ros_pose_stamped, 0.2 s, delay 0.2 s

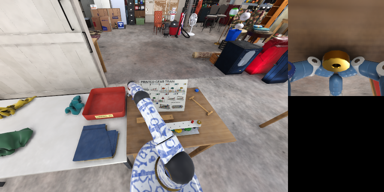R 777 181 5, 45 1 -89, 42 88 23, 6, tips 0 -12 133, 10 6 132, -9 5 133. Base. Camera 19 142 778, 67 -8 -73, -11 -99 0
pose: {position: {x: 0.7768, y: 0.1811, z: 0.0052}, orientation: {x: 0.240, y: 0.943, z: 0.064, w: 0.223}}
gripper: {position: 0.0064}
thumb: {thumb_x: 0.0000, thumb_y: -0.0116, thumb_z: 0.1330}
index: {index_x: 0.0098, index_y: 0.0055, index_z: 0.1325}
middle: {middle_x: -0.0095, middle_y: 0.0053, middle_z: 0.1326}
base: {forward: 0.0000, left: 0.0000, turn_left: 0.000}

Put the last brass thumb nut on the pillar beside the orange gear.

pose: {position: {x: 0.7435, y: 0.1809, z: 0.0068}, orientation: {x: 0.240, y: 0.943, z: 0.064, w: 0.223}}
gripper: {position: 0.0062}
thumb: {thumb_x: 0.0000, thumb_y: -0.0115, thumb_z: 0.1329}
index: {index_x: 0.0100, index_y: 0.0057, index_z: 0.1327}
middle: {middle_x: -0.0091, middle_y: 0.0056, middle_z: 0.1321}
base: {forward: 0.0000, left: -0.0001, turn_left: 0.000}
